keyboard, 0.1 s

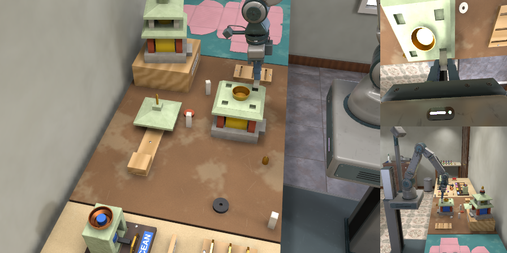R 215 676 887, 15 99 -3, 22 0 98, 17. Base. Camera 873, 0 72 69, 100 0 0

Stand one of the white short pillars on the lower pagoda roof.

> f2 w1 x7
